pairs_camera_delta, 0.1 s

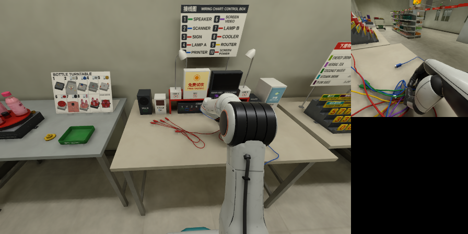R 382 105 858, 36 47 81, 71 43 -56, 0, tips 25 56 156, 26 75 158, 9 62 105, -14 57 94, -31 56 85. Base. Head -3 37. Camera 622, 0 -80 -60

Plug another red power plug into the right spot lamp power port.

thumb thumb_x=+0 thumb_y=+7 thumb_z=-4 index index_x=+2 index_y=-7 index_z=-4 middle middle_x=+0 middle_y=+0 middle_z=-3 ring ring_x=+0 ring_y=+0 ring_z=-2 little little_x=+1 little_y=+0 little_z=-2 | base forward=+0 left=+0 turn_left=+0.0
